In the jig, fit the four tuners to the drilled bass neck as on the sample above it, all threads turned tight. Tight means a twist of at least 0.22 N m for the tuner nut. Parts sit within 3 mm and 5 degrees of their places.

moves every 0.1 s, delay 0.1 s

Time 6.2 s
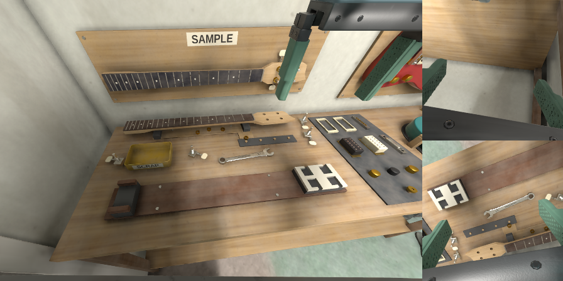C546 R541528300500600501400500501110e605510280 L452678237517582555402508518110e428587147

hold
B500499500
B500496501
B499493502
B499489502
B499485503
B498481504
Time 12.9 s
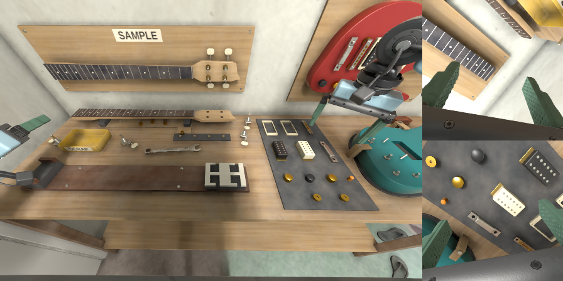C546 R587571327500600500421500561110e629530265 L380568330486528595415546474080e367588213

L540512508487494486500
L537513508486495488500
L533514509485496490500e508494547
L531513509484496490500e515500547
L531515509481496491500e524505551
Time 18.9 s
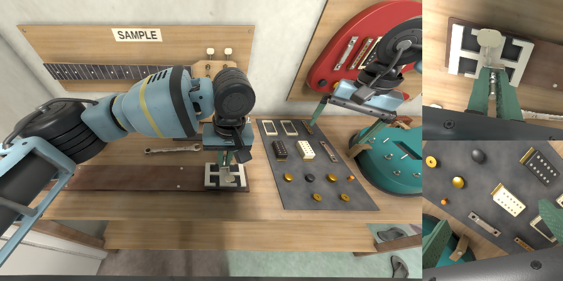C546 R586571327500600500421500561110e629530265 L511588311500600500400500502010e436547301

L516517494500504500500
L507517498
L501510500
L500503500
hold
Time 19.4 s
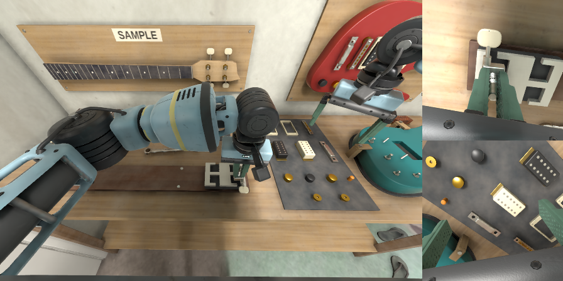C546 R587571327500600500421500561110e630530265 L520596308500600500400500509010e444551300

hold
L499500500500501500500
L497502499
L496503499
L496503499
L497501499
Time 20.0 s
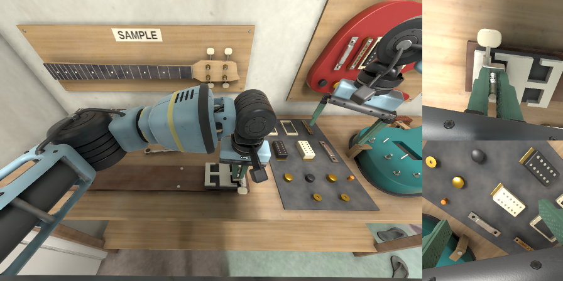C546 R587571327500600500421500561110e630530265 L519597307500600500401500510010e443551300

hold
L500501500
L500503500
L500504500
L500504500
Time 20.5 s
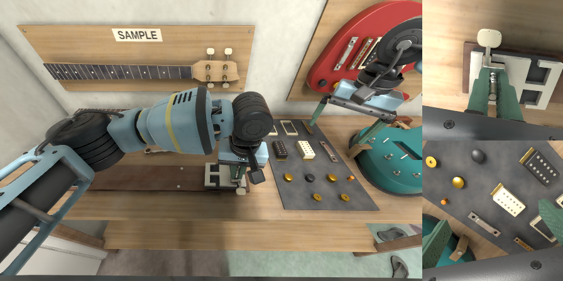C546 R587571327500600500421500561110e629530265 L518598307500600500401500510010e442552300

L500504500
L500504500
L500505500
L500505500
L500503500
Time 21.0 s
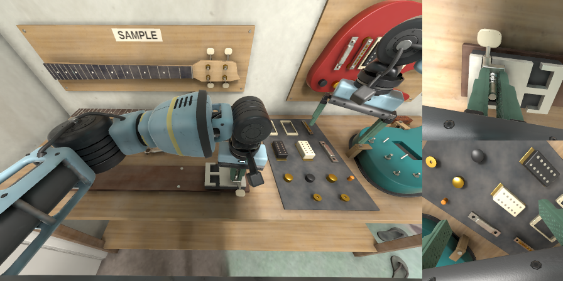C546 R587571327500600500421500561110e629530265 L518600307500600500401500510010e442553300

L500500500
hold
hold
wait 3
L500500500500500500511
hold
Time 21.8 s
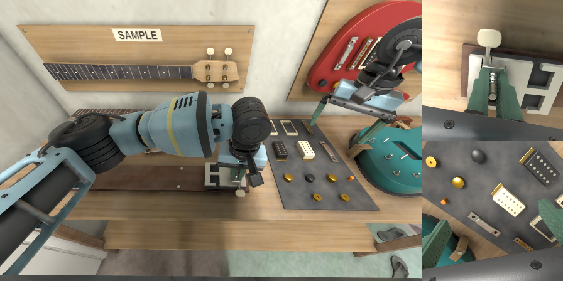C546 R587571327500600500421500561110e629530265 L518600307500600500401500510010e442553300

hold
hold
R496501502500499500497 L500495500
R489503505500498500500 L500485500
R477507511500497500492 L500474500
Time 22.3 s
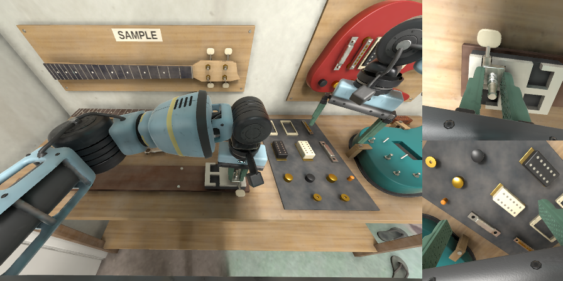C546 R586571327500600500420500561107e629530265 L518599307500600500401500510021e441553300

R464510517500495500500 L500466500e501480501
R455512521500493500491 L499469500e500475501
R450514524500492500500 L497476501e497476501
R449515524500492500491 L488487503500503501504e489485501
R448515524501492500500 L474494506500506502500e478493501
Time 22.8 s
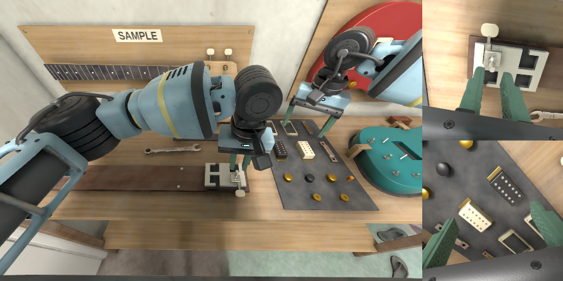C546 R566577337500600499415500552090e616531279 L517585307500600500401500510021e442543301

R449515524501492500500 L458498510500510502508e462488499
R450518524501492500500 L445500514499513503500e451487496
R455518522501493500500 L438500515499515504506e448494493
R463520517500494500500 L436501515499516504500e449502490
R474517512500496500500 L437500515499515504506e449500486
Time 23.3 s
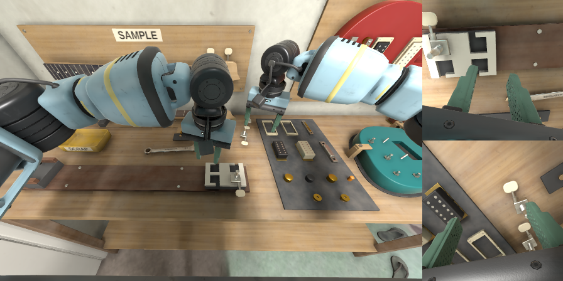C546 R539585349500600500408500539081e593534294 L494583313496600500405496530038e421537299

R483513508501497500500 L437500515499515504500e452498483
R490508505 L436501515498516504506e454495480
R496503502 L436500516498516504500e459496479
L437500516498515505506e462500478
L437500515498515505500e464500476
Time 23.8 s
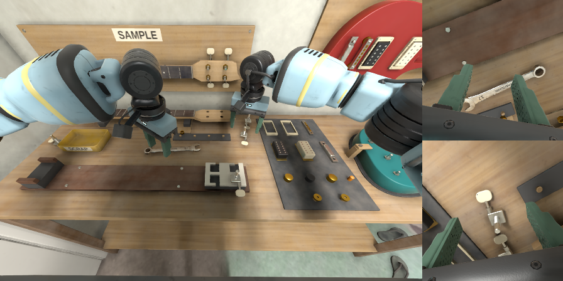C546 R530591354500600500406500534081e583537297 L455583322489599500420491559055e391537287

L437500515498515504507e468500476
L436500516498516504500e471501476
L436501516497516504506e475500477
L436500516497515505500
L436500516497515505506
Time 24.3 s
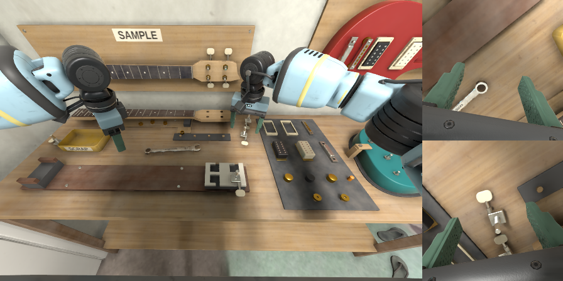C546 R530592354500600500406500535081e583537298 L423584330482598500438489578069e378537277

L437501515497516504500
L437500516497516504505
L436500516497515504500
L437500516496515504500e494496491
L437500516496516504500
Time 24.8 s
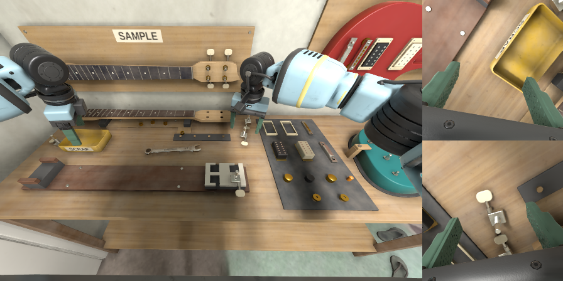C546 R530592354500600500406500535081e583537298 L388584339475597500464491593080e370539269

L437500516496516505500
L438502516496515505500
L443505516497514504500
L450509514497512503500
L462510511498509503500
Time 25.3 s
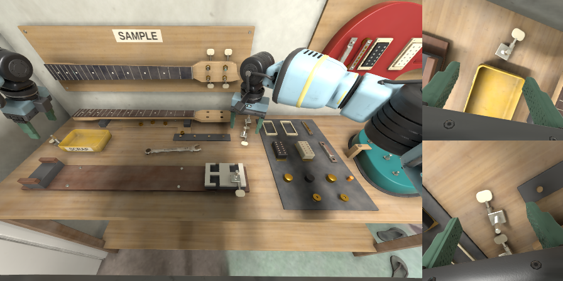C546 R530592354500600500406500535081e583537298 L354585347469595500491497600080e371538270

L476510508499507503500
L487507505499504502500
hold
L500500502
hold
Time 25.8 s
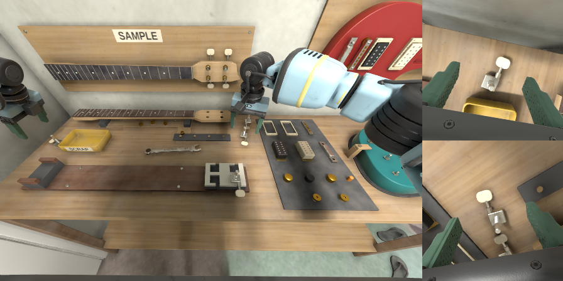C546 R530592354500600500406500535081e583537298 L341589350466594500502501600080e375540274

hold
hold
R503508507500500500476
R506516514500500500460
R508523519500499500460
R507525519500499500460
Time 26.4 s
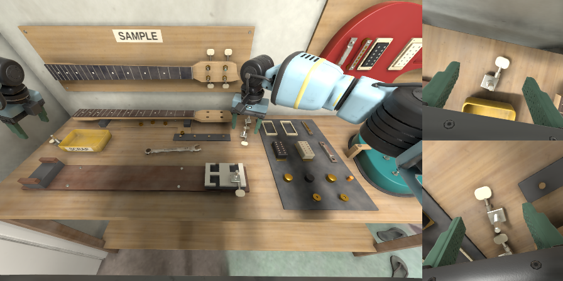C546 R532595357500600500406500535066e581539298 L341589350466594500502500600080e375540274

R505524513500500500464
R502519506500500500476
R501512502
R500508500
hold
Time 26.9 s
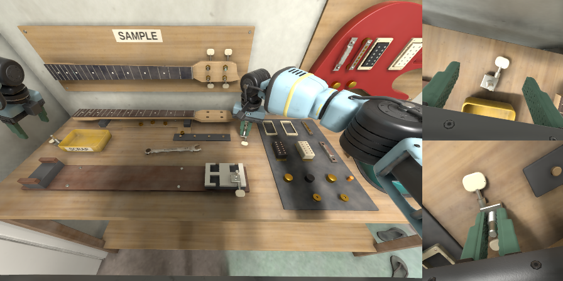C546 R534606363500600499406500534013e576545299 L341589350466594500502500600080e375540274

hold
hold
R500502499500500500487
hold
hold
hold
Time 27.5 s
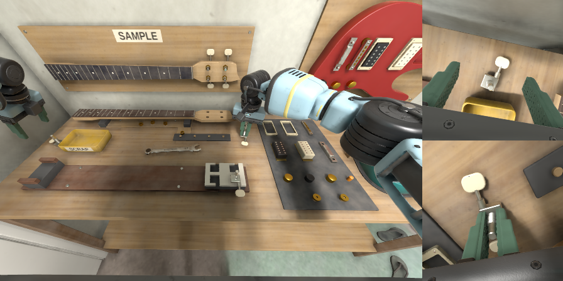C546 R534607363500600500406500534011e577546299 L341589350466594500502500600080e375540274

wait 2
R500492500
R500479500
R499460500
R498451498
R493454489500499500500
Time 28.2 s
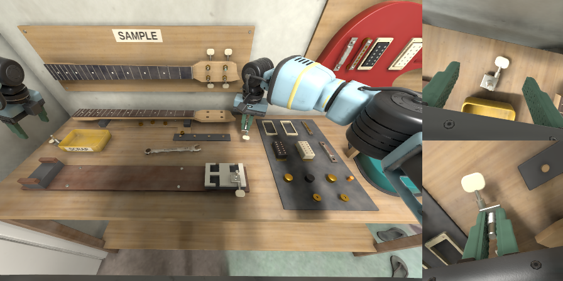C546 R534595362500600500406500534011e577541299 L341589350466594500502500600080e375540274

R487467477499497500500
R479483463499495500500
R471494451500493500500
R468501445500492500500e511496497
R467501444499493501500e505496499 Le500497500
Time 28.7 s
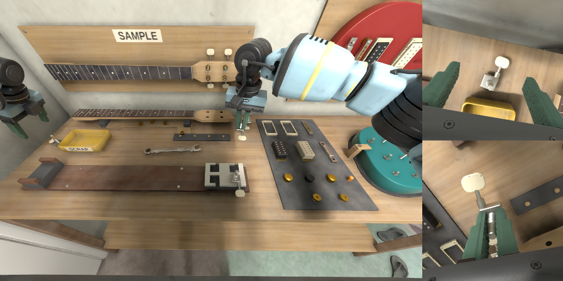C546 R521583341500600501403500524011e584532297 L341589350466594500502500600080e375540274

R466502443499493501500e499497500
R466501444499492500500e493495501
R470502450499493500500
R475505457499494500500
R482514469499496501500
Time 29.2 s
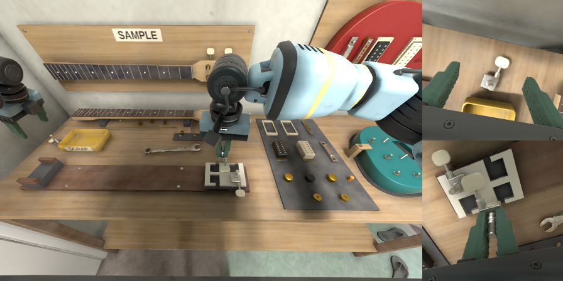C546 R505584313500600500401500511011e581530297 L341589350466594500502500600080e375538274

R488522480500497501500
R494523490
R498519496
R499511500
hold
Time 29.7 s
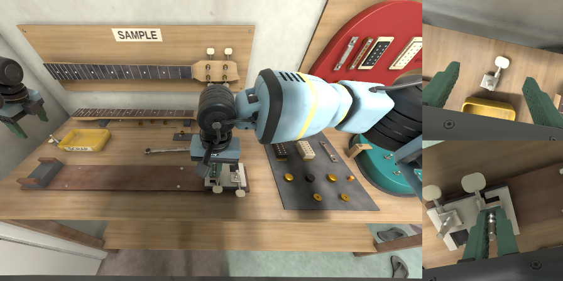C546 R502594307499600500400499509011e579535298 L341589350466594500502500600080e375538274

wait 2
R501500500
R501502500
R502504500
R502505500500501500500
hold
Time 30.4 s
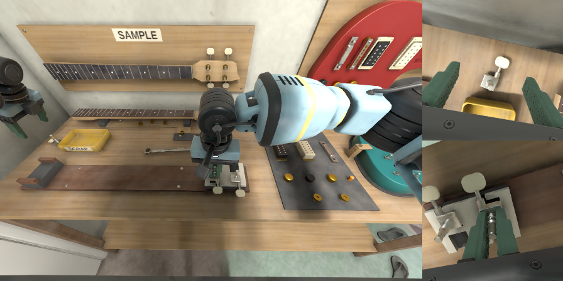C546 R502595307499600500400499509011e579536298 L341589350466594500502500600080e375538274

R501501500
R500501500
R500503500
R500504500
R500505500
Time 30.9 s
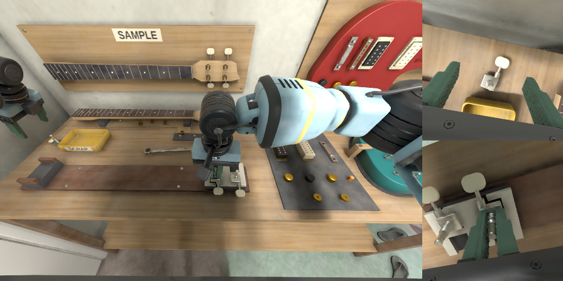C546 R503596308499600500400499509011e579537298 L341589350466594500502500600080e375538274

R500505500
R500500500
hold
hold
hold
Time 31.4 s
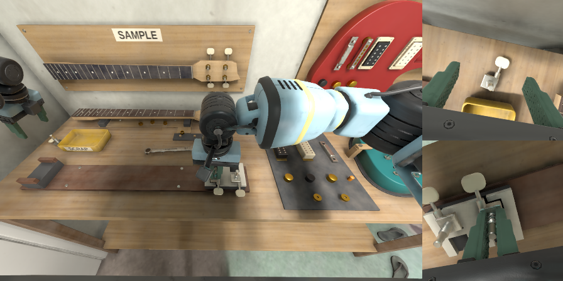C546 R503597307499600500400499510011e579537298 L341589350466594500502500600080e375539274

hold
hold
hold
R499499499
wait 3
R500502500
R500504500
